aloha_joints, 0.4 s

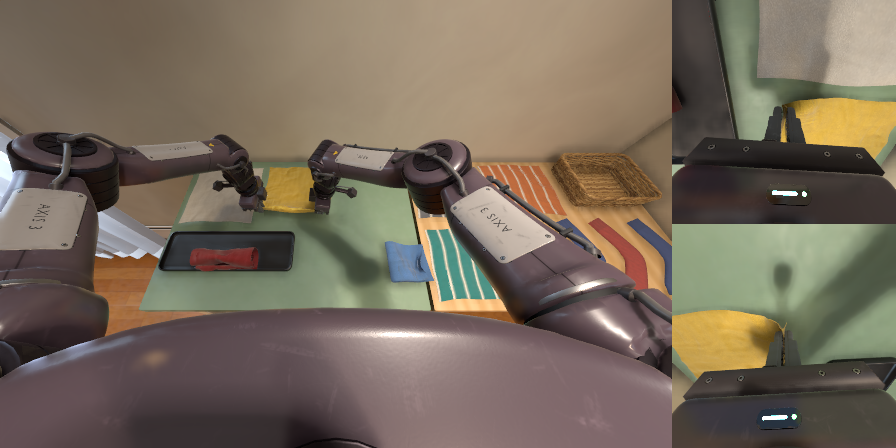R joints 77 -9 -121 42 -52 13 62, 568 56 826, 7 14 -99, -100 5 -6, 2. L joints 83 32 -123 64 -50 7 35, 577 276 826, 7 0 -100, 100 -4 7, 7. Torso joints 814. Base. Head 0 60. Camera 125 2 1508, 49 0 -87, 0 -100 0
[1.452, 0.552, -2.148, 1.112, -0.879, 0.129, 0.619, 0.06, 1.348, -0.162, -2.114, 0.728, -0.900, 0.219, 1.080, 0.02, 0.814, 0.000, 0.000, 0.000, 0.001, 1.051]

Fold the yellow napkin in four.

[1.476, 0.582, -2.139, 1.160, -0.885, 0.105, 0.625, 0.00, 1.376, -0.129, -2.090, 0.797, -0.908, 0.179, 1.102, 0.01, 0.814, 0.000, 0.000, 0.000, 0.001, 1.049]
